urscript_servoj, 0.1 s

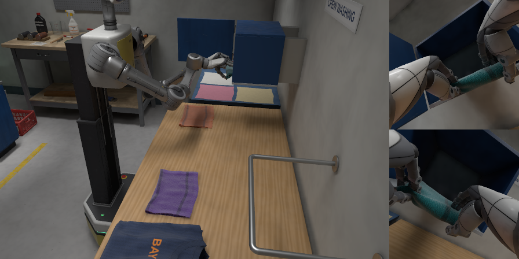R joints 59 0 -67 85 -24 -84 86, 671 208 1130, 66 12 -74, 74 -1 67, 52, tips 13 17 134, 25 85 135, 7 86 135, -11 85 131. L joints 6 11 1 122 -3 -27 19, 652 326 1139, 90 -7 -44, -44 -8 -89, 4, tips 17 -39 134, 26 -58 137, 8 -60 137, -11 -56 132. Torso joints 825. Base. Camera 718 -1504 1749, -13 85 -51, 99 15 1
servoj([1.0290, -0.0019, -1.1704, 1.4818, -0.4149, -1.4706, 1.5067]) # right
rq_move(126) # right
set_thumb([0.013, 0.017, 0.134]) # right
set_index([0.025, 0.085, 0.135]) # right
set_middle([0.007, 0.086, 0.135]) # right
set_ring([-0.011, 0.085, 0.131]) # right
servoj([0.0972, 0.1923, 0.0224, 2.1344, -0.0464, -0.4738, 0.3371]) # left
rq_move(244) # left
set_thumb([0.017, -0.039, 0.134]) # left
set_index([0.026, -0.058, 0.137]) # left
set_middle([0.008, -0.060, 0.137]) # left
set_ring([-0.011, -0.056, 0.132]) # left
set_torso([0.825])
set_base([0.000, 0.000, 0.0000])

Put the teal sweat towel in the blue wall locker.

servoj([1.0203, 0.0253, -1.1794, 1.4940, -0.4217, -1.4130, 1.5160]) # right
rq_move(77) # right
set_thumb([0.012, 0.008, 0.134]) # right
set_index([0.025, 0.098, 0.135]) # right
set_middle([0.006, 0.099, 0.135]) # right
set_ring([-0.011, 0.094, 0.131]) # right
servoj([0.0915, 0.1842, 0.0271, 2.1047, -0.0399, -0.3910, 0.3264]) # left
rq_move(255) # left
set_thumb([0.021, -0.074, 0.118]) # left
set_index([0.020, -0.033, 0.126]) # left
set_middle([0.006, -0.047, 0.130]) # left
set_ring([-0.011, -0.050, 0.129]) # left
set_base([0.000, 0.000, -0.0002])
